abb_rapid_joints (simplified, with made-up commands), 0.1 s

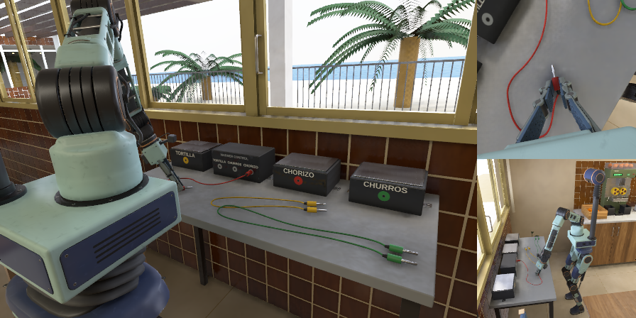R joints -48 57 -6 92 -33 38 121, 485 277 825, 26 -32 -91, -76 -65 1, 15. Torso joints 421. Base. Camera -241 -444 1238, 81 50 -31, 51 -86 -6
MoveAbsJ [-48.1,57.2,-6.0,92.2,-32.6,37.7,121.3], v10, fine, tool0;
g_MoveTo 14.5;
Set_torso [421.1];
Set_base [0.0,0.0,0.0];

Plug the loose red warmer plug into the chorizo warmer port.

MoveAbsJ [-48.1,56.6,-6.0,92.6,-32.6,37.9,121.1], v30, fine, tool0;
g_MoveTo 0.0;
